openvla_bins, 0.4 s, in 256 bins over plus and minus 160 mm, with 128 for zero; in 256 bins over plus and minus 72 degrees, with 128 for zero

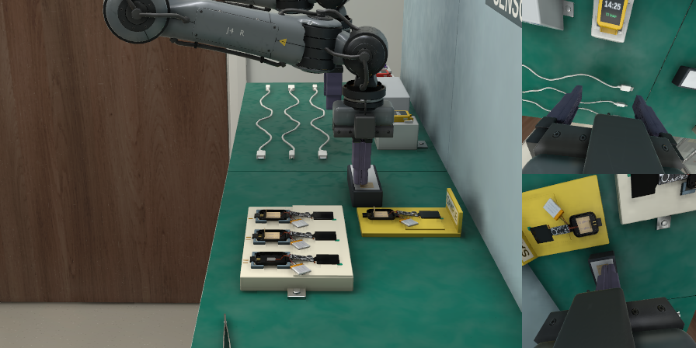R 165 2 1340, 1 94 35, -100 0 3, 0. L 140 -153 1582, 1 94 35, -3 35 -94, 94. Base. Camera 521, -1 -94 -35

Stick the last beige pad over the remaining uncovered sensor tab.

113 121 100 128 128 128 0 128 128 128 128 128 128 255 128 128 128
